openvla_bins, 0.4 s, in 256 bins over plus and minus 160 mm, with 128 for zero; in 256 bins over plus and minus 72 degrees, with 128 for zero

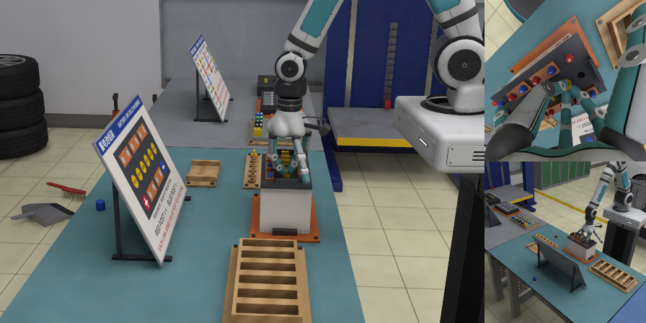R 109 15 1491, -1 94 35, -100 -2 1, 5, tips 0 -6 147, 113 -37 129, 8 11 146, -5 10 146, -113 -37 129. Base. Camera 684, 1 -94 -34

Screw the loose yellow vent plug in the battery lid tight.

128 129 127 127 202 155 0 128 128 128 128 128 128 128 128 128 128 128 128 128 128 128 128 128 128
